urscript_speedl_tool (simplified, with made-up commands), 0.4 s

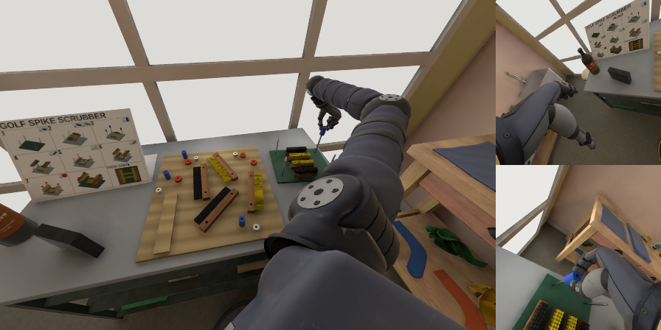R 363 429 694, 0 100 0, 100 0 9, 15, tips 15 32 124, 23 63 125, 6 61 125, -10 43 56, -22 42 51. L -463 141 -108, 0 100 0, 79 0 -61, 96, tips 15 12 123, 21 -106 124, 4 -106 125, -13 -107 122, -28 -104 102. Base. Head -52 44. Camera 603, 0 70 71, 100 0 0

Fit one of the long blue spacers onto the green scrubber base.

right: speedl(in_tool([-0.001, 0.000, 0.018, 0.00, 0.00, 0.00]), a=5)
right: rq_move(255)
right: set_thumb([0.000, 0.000, 0.000])
right: set_index([0.000, 0.000, 0.000])
right: set_middle([0.000, 0.000, 0.000])
right: set_ring([0.000, 0.000, 0.000])
right: set_little([0.000, 0.000, 0.000])
left: speedl(in_tool([0.000, 0.000, 0.000, 0.00, 0.00, 0.00]), a=5)
left: rq_move(0)
left: set_thumb([0.000, 0.000, 0.000])
left: set_index([0.000, 0.000, 0.000])
left: set_middle([0.000, 0.000, 0.000])
left: set_ring([0.000, 0.000, 0.000])
left: set_little([0.000, 0.000, 0.000])
set_base([0.000, 0.000, 0.000])
set_head([0.00, 0.00])
